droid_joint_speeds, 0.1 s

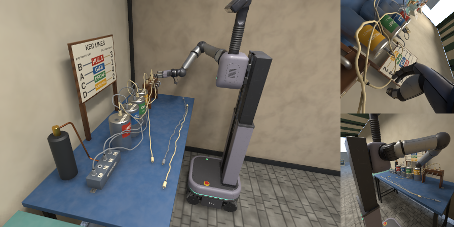R joints 108 52 42 120 -40 50 -122, 571 -102 289, 97 -19 -15, 21 97 15, 22, tips 13 22 105, 20 56 105, 5 57 105, -8 34 56. Torso joints 813. Base. Camera 226 1251 726, 14 -86 -48, -98 -19 5

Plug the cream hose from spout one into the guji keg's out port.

[0.37, -0.25, 0.06, 0.13, 1.14, -0.46, 0.09, 0.77, 0.000, 0.000, 0.000, 0.000, 0.000, 0.000, 0.000, -0.016, 0.000, 0.000, 0.000, 0.000, 0.000, 0.000, 0.000, 0.00]
